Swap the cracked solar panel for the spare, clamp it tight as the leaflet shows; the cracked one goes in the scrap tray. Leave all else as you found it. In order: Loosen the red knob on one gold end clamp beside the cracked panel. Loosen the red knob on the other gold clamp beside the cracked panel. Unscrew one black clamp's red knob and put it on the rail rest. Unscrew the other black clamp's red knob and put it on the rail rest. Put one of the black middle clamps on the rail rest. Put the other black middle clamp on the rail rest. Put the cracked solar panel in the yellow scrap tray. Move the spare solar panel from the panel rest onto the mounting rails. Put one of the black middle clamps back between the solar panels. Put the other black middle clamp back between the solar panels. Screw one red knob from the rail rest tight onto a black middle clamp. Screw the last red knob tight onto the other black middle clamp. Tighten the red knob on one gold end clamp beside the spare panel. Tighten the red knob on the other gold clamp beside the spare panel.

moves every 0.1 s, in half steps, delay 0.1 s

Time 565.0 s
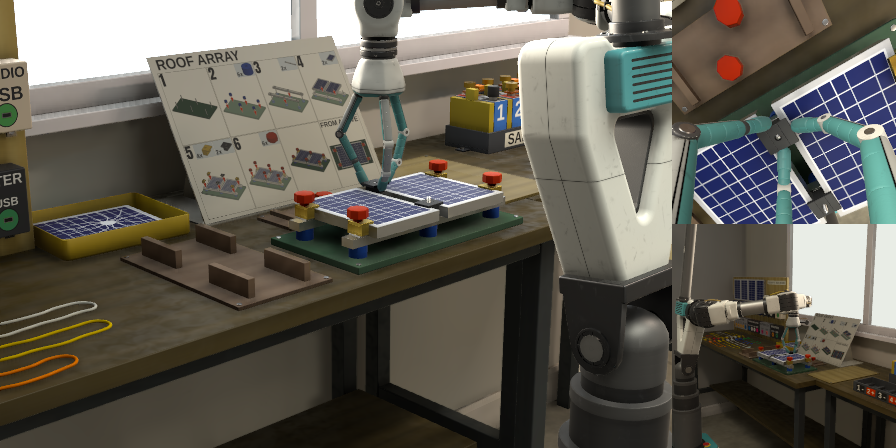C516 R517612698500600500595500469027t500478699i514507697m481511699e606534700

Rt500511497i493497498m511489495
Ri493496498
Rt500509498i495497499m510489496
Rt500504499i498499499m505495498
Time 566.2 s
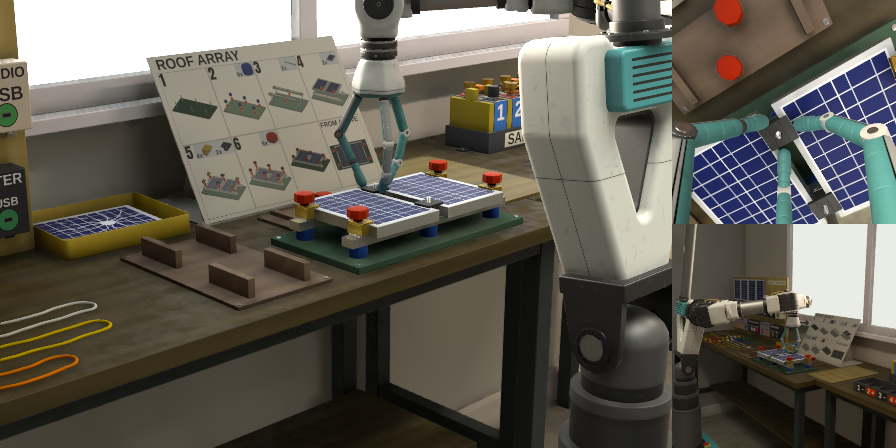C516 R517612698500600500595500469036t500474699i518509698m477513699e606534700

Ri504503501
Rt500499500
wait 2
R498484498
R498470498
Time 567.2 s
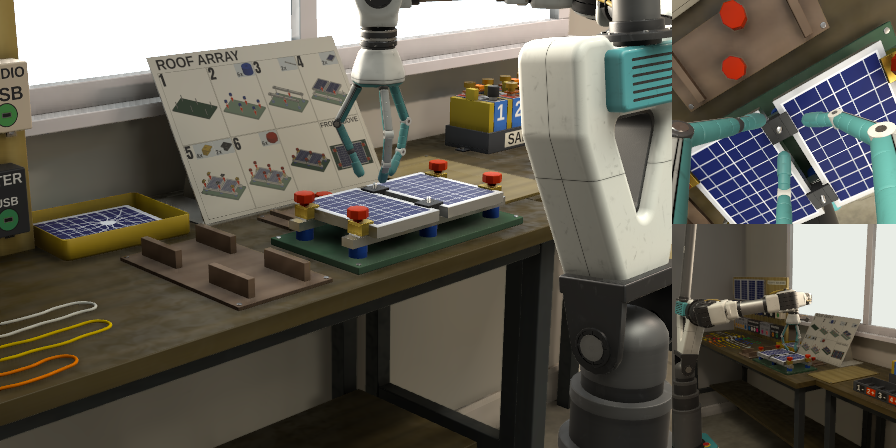C516 R517606698500600500595500469045t500471699i525514699m475515699e606532700

R491470503500478500500t500505499i494497499m506496499
R480478509500452500500t500501500i499500500m501499500
R462486521500418500500t500506499i492496498m508495498
R445492532502388500500t500498501i502501501m497502501e448504494
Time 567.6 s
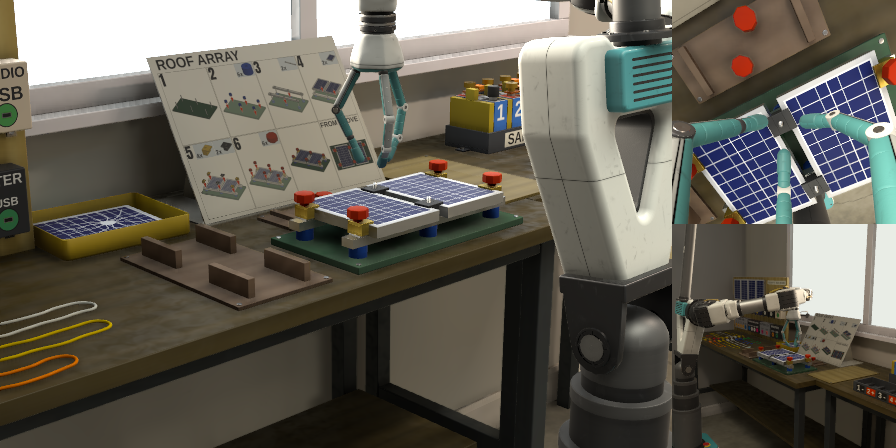C516 R516602698500600500598500479038t500474699i522513699m479512699e605531699

R429498544502370500500
R420504548502362500500
R424512545500364500500i502501500
R435518539500374500500
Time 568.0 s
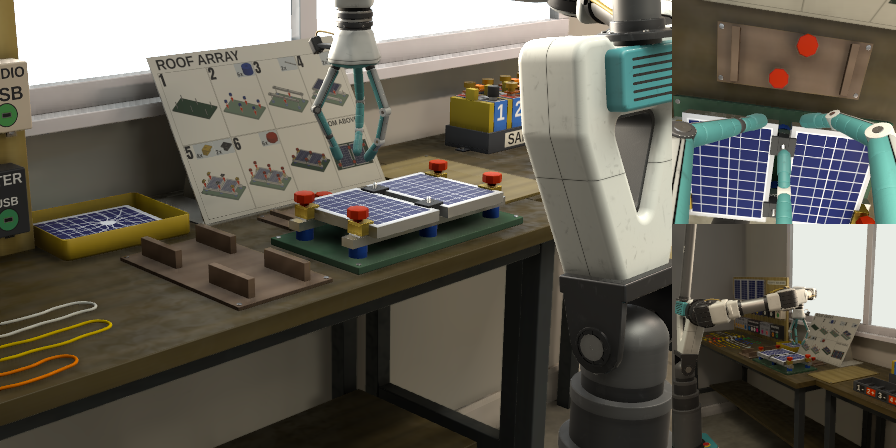C516 R506601705500600500590500543042t500472700i523513700m476514700e595532698

R458528526500404502500
R476534514502438502500
R489546504
R496550499
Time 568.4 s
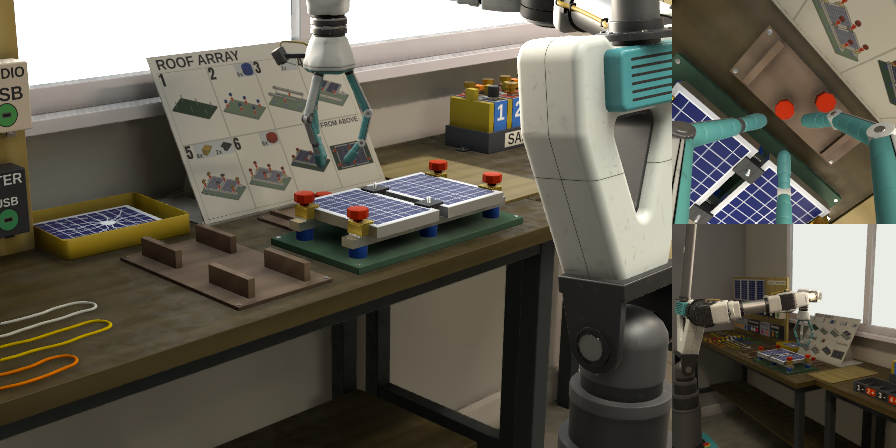C516 R498605710500600499551500586043t500472700i524514699m476514700e586535697

R498544498
R500530498
R500514498
hold
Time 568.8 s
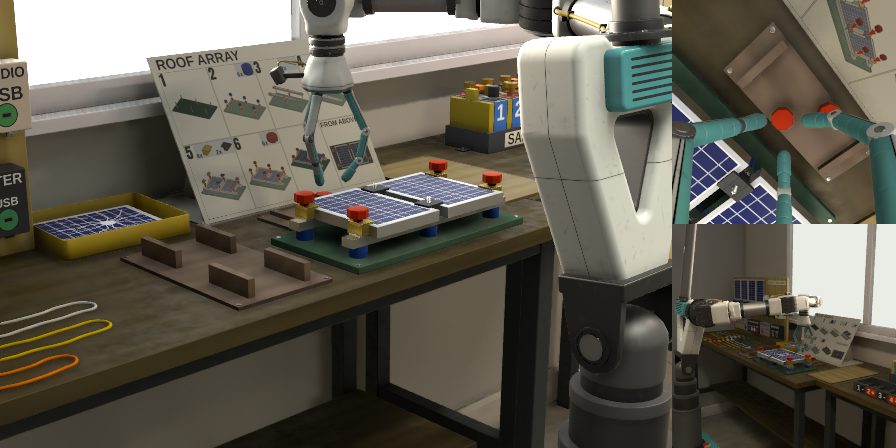C516 R497613711500600500547500588043t500472700i524514699m476514700e586539697

R501500496
hold
hold
hold
R501502494
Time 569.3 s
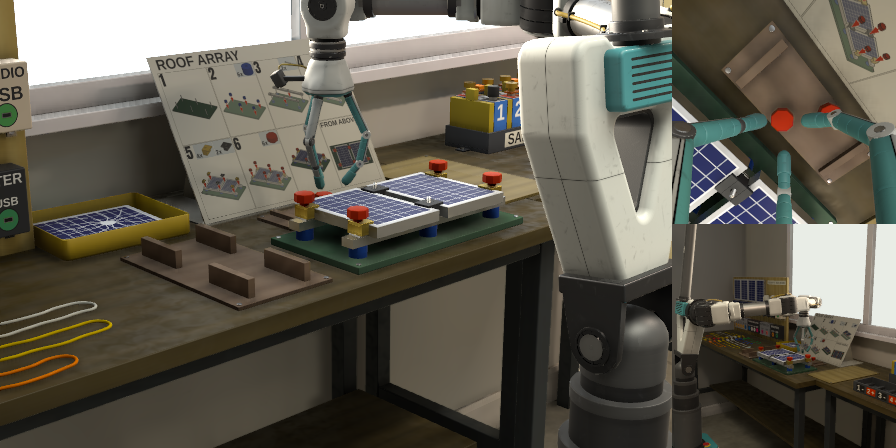C516 R497614711500600500547500588043t500472700i524514699m476514700e586539697

R501512494500498500500
R501532494
R501550496
R501556496
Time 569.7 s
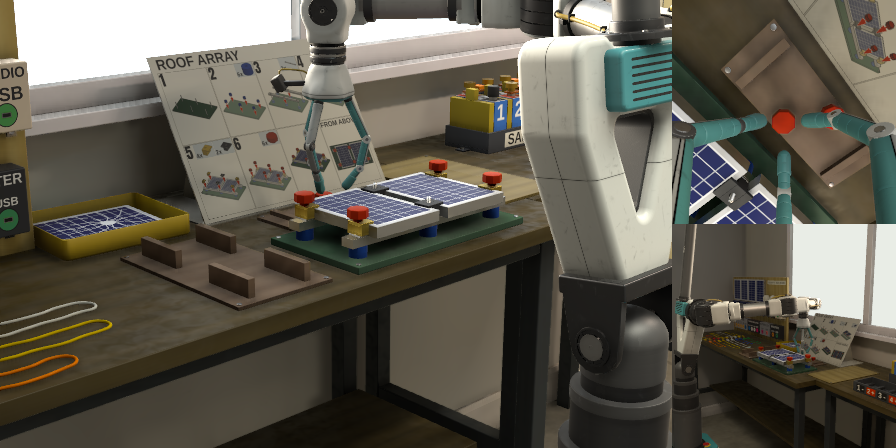C516 R497618710500600500546500589043t500472700i524514699m476514700e586542697

R501548496
R501532496
R500516498
hold
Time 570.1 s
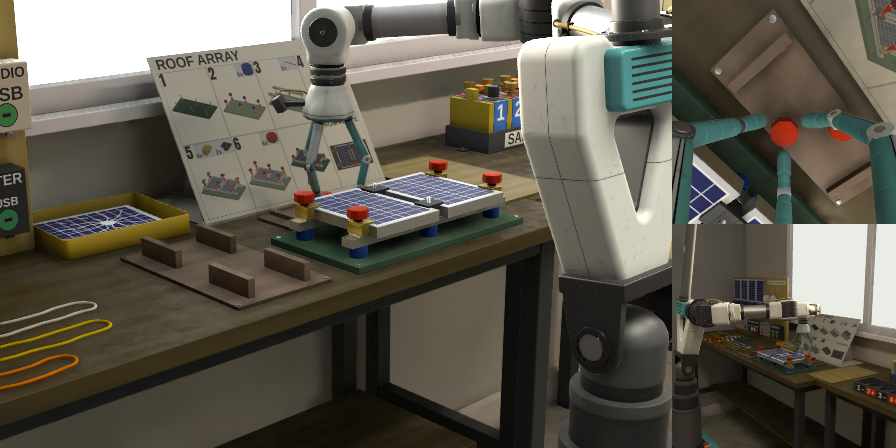C516 R497625710500600500546500589043t500472700i524514699m476514700e586545698

hold
hold
Rt500505500i496498500m505497500
hold
Rt500505500i496498500m505497500
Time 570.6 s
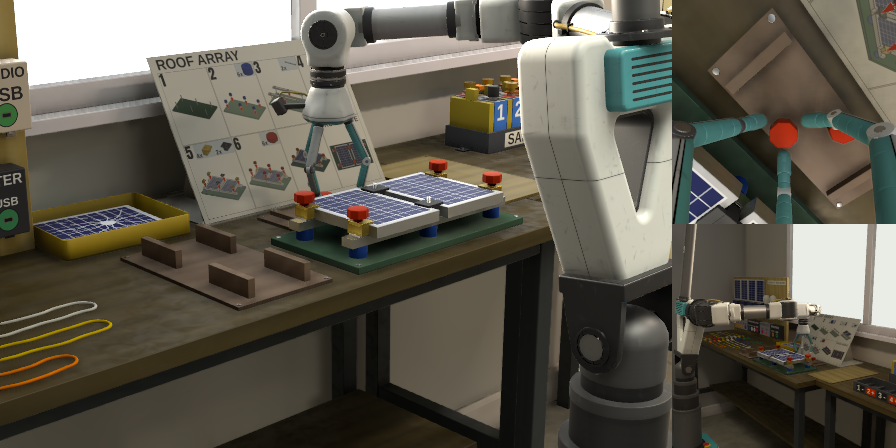C516 R497625710500600500546500589041t500473700i523514699m476514700e586545698

Rt500505500i496498500m505497500
Rt500505500i496498500m505497500
Rt500505500i496498500m505497500
Rt500504499i496497499m505497498
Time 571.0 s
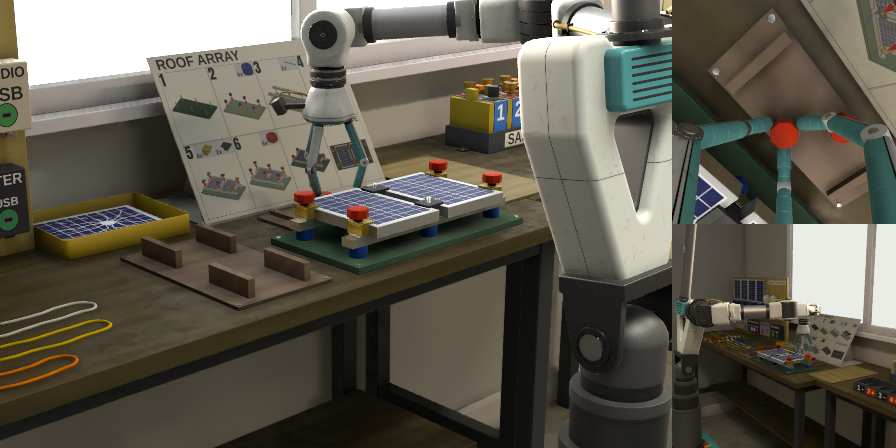C516 R497625710500600500546500589029t500480700i519511700m482510700e586545698

Rt500511496i487492495m514491494
Rt500518493i478487491m523486490
Rt500519493i475486490m524485490
Rm524485489
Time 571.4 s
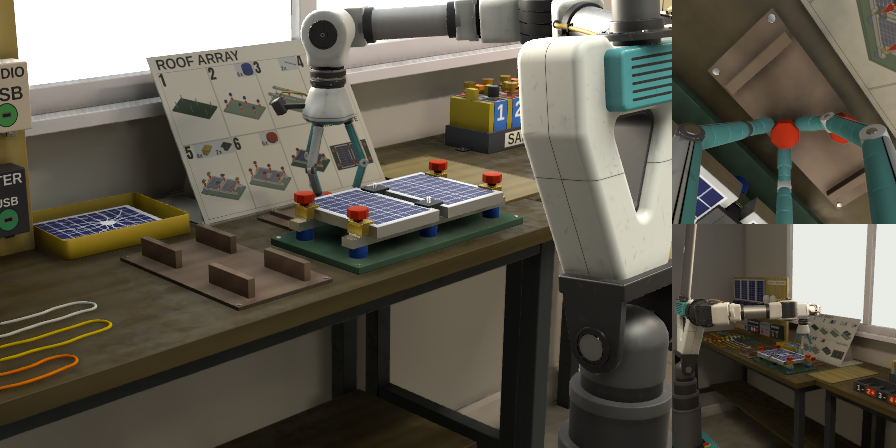C516 R497625710500600500546500589025t500482699i517510699m484510699e586545698

hold
hold
R501482496i476487490
R501466496
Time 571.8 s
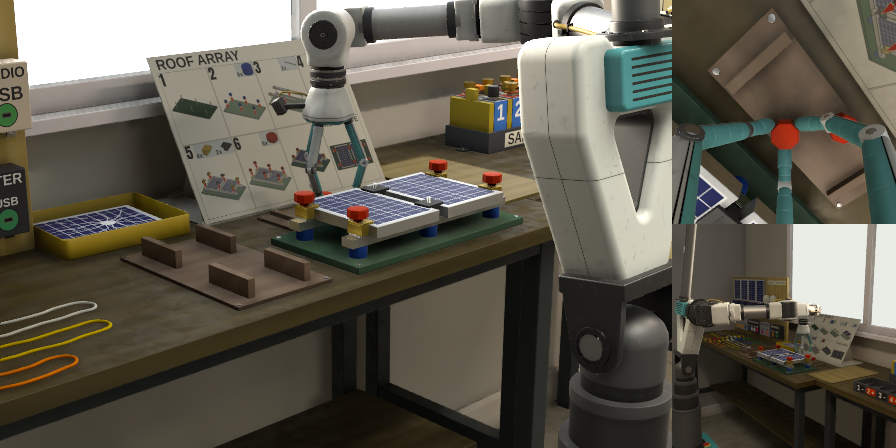C516 R497625710500600500546500589024t500482699i517510699m484510699e586545698

R501442496
R500428498e496466497
R500424498e501462496
R498428498i476488490
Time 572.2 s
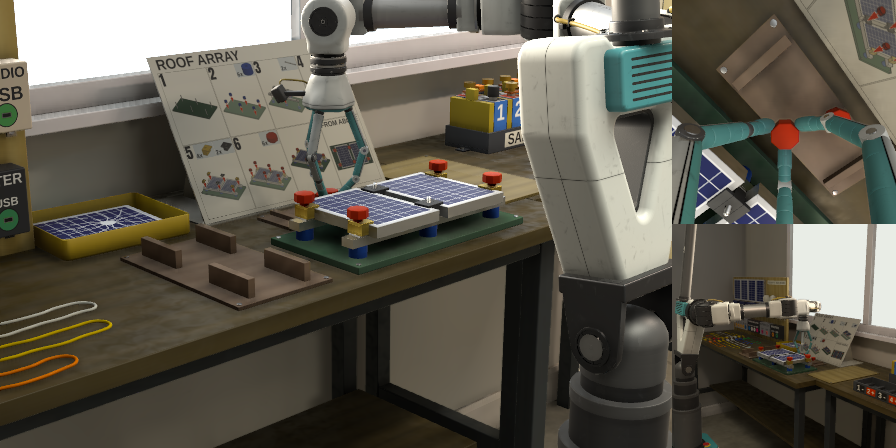C516 R497618710500600500546500589024t500482699i517510699m484510699e586542698

R501436496
R501442494500498500500
R510452485500478500500
R524460475500452500500
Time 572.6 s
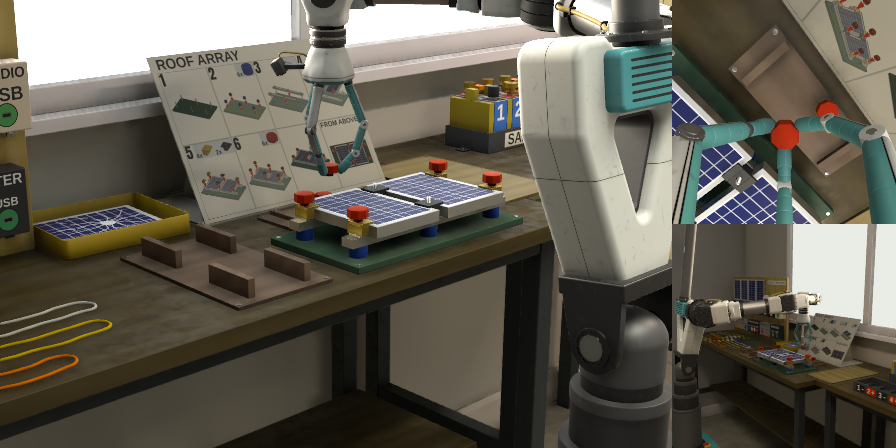C516 R497608710500600500546500589024t500483699i516510699m484510699e586536697

R547470455500416500500
R571480434500388500500
R590488415500370498500
R602494402500364498500e595506517
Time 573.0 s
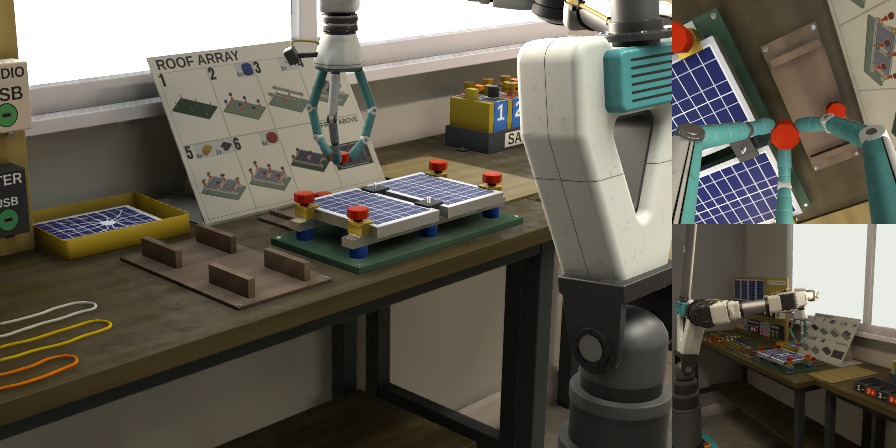C516 R505603703500600500502500600024t500483699i516510699m484510699e597534699

R607496397500360498500e595508513
R609498397498360498500e596508509
R606498401498358498500e588512505
R599502406498362498500i476489491e581512502
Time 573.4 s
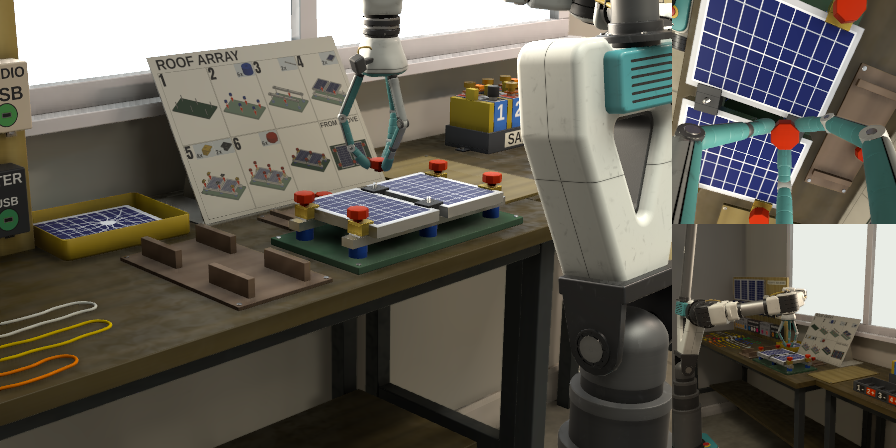C516 R520602689499600501438499579024t500483699i516510699m484510699e608535700

R581510421498382498500
R560514440498408498500
R536512463498442498500
hold
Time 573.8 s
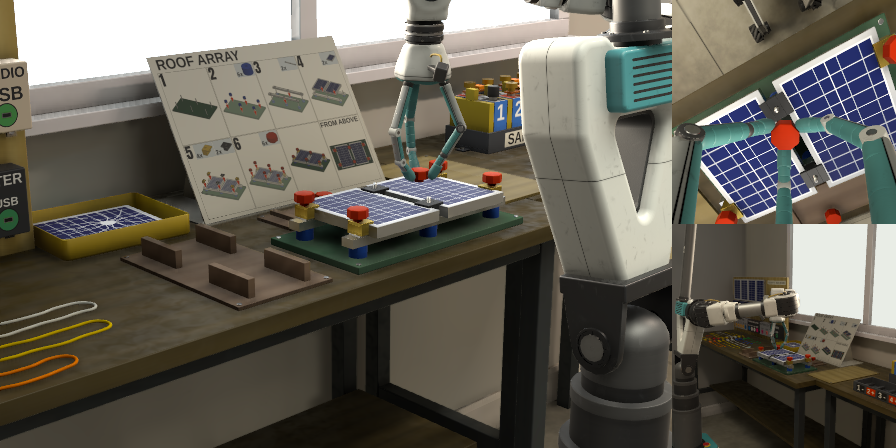C516 R534603676499600501402499522024t500483698i516511699m483510699e619537701

R505502493
hold
hold
hold
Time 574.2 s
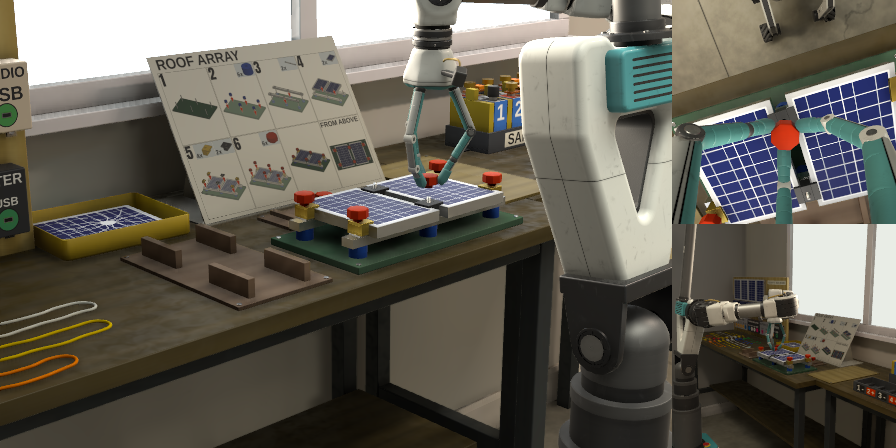C516 R536605674500600500400500509024t500483698i516511699m483510699e620538701

R501498496
R503498496
R503500496t500516495i477487491m525485489
R503504496
R500512498
R500518498
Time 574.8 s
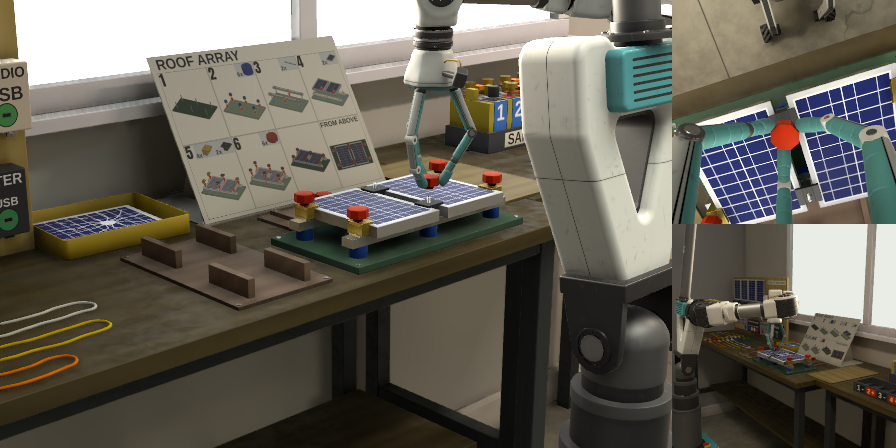C516 R537605674500600500400500509024t500483699i516511699m483510699e621538701

R500520498
R498518498
R499514496
R499510496
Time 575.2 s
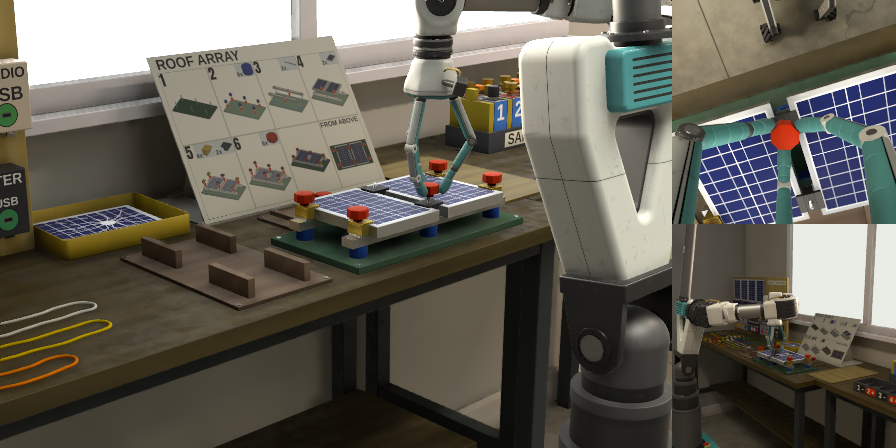C516 R537609674500600500400500509024t500483699i516511699m483510699e621539701

R501506496
hold
hold
R500500498500524500500t500521493i470484487m533482485
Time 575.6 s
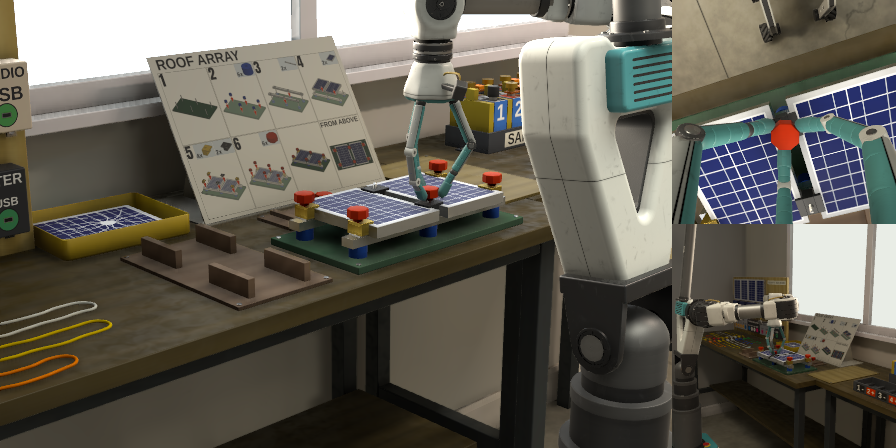C516 R537610674500600500400500509024t500483698i516511699m483510699e621540701

R500500498500550500500t500522492i469483486m534481484
R499500496500588500500i468483486e502492498
R499500496500616500500m533479484
R499500496500636500500i467485485
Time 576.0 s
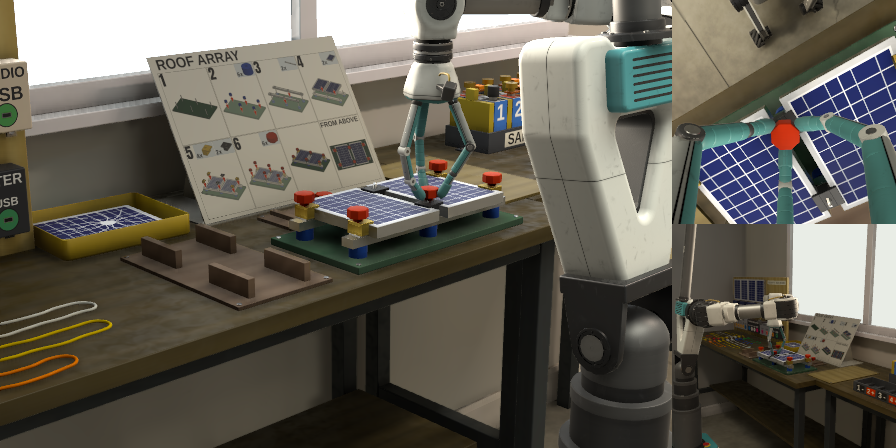C516 R537610674500600500407500537024t500483698i517509699m485511699e621540701

R499500496500644500500
R499500496500648500500e500492498
R499500496500648500500
R498500498500648500500
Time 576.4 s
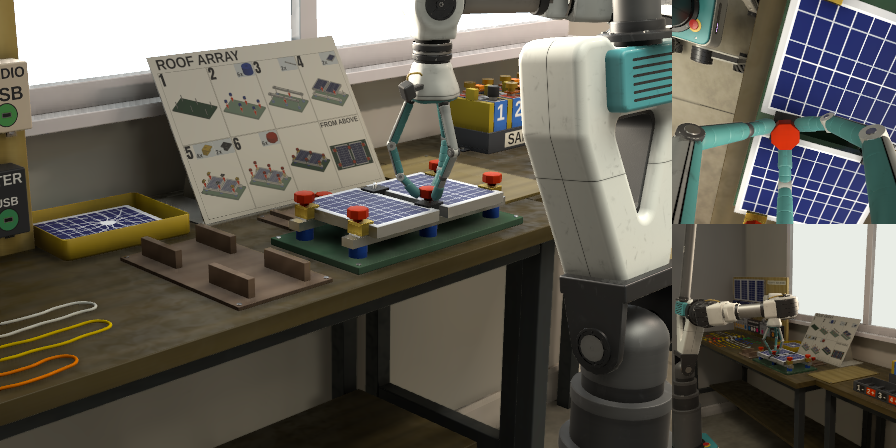C516 R536610674500600500461500592024t500483698i516510698m484510699e621538701

R498500498500648500500
R498500498500648500500e502494498
R498500498500648500500i467486485m532479484
R498500498500648500500
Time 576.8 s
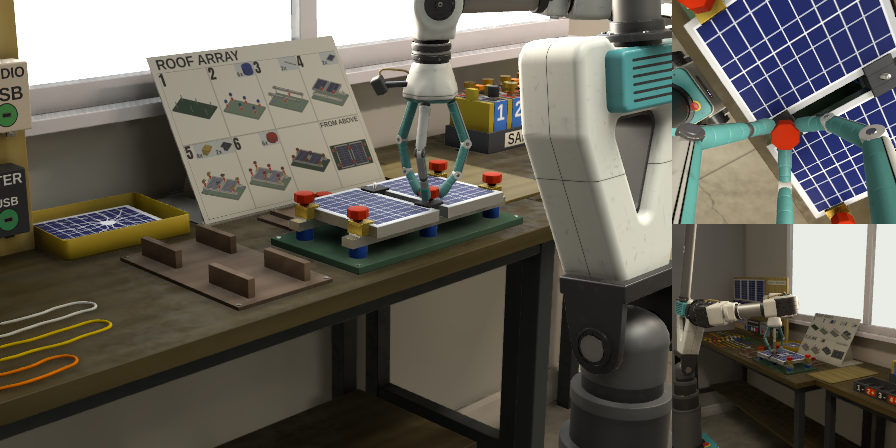C516 R536610674500600500550500587024t500483698i516510698m484510699e620536701

R498500498500648500500e504492499
R500500498500648500500
R500500498500648500500
R500500498500648500500e506494499
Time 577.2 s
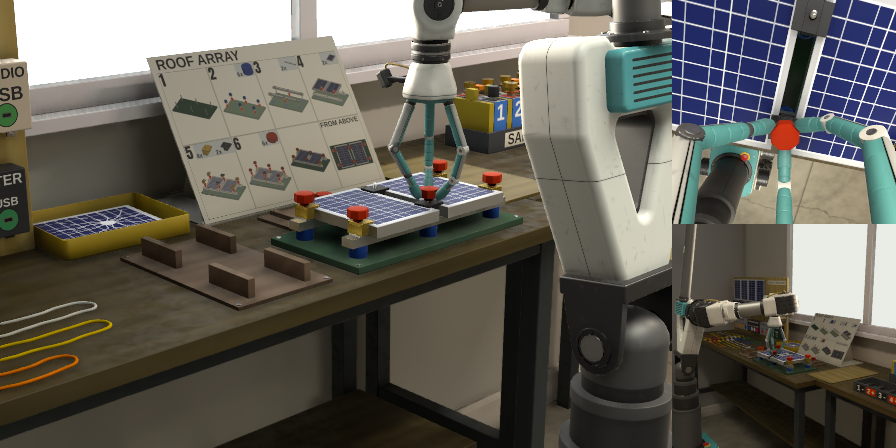C516 R536610674500600500595500532024t500483698i516510698m484510699e620535700

R500500498500648500500
R500500498500648498500
R500500498500648498500e504492499
R500500498500646500500
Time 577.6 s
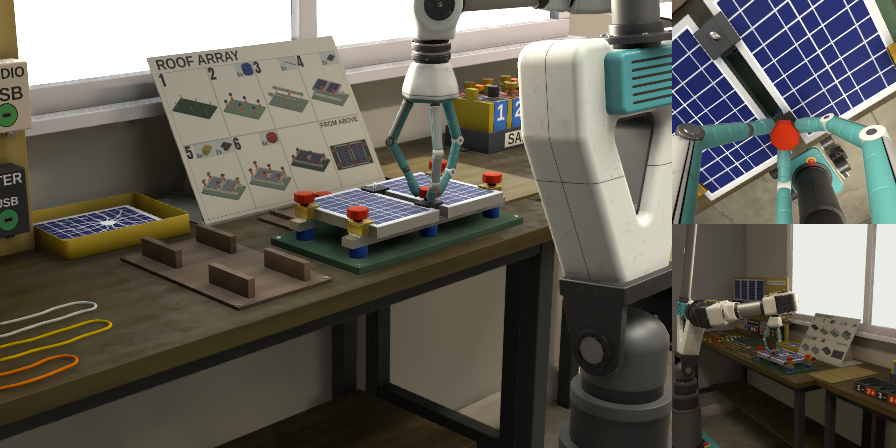C516 R536610674500600500588500453024t500483698i516510698m484510699e621534700

R500500498502646500500e507486497
R501500496502646500500
R501500496500648500500
R501500496500648500500e507488497
